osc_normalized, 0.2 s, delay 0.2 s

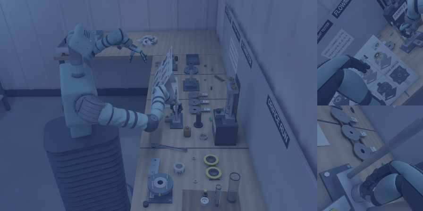R 547 42 67, 0 0 -100, 100 -1 0, 4, tips 13 32 103, 19 48 104, 5 50 104. L 397 347 308, 0 0 -100, -94 34 0, 81, tips 13 10 103, 18 -89 104, 3 -90 105. Base. Camera 51 -1377 1148, 22 80 -56, 96 -29 -4

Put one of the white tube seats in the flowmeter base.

[-0.002, -0.001, 0.010, 0.000, 0.000, 0.000, -0.25, 0.000, -0.057, -0.007, 0.000, 0.053, -0.006, 0.000, 0.053, 0.000, 0.000, 0.000, 0.000, 0.000, 0.000, 0.000, -1.00, 0.000, 0.000, 0.000, 0.000, 0.000, 0.000, 0.000, 0.000, 0.000, 0.000, 0.000, 0.000]
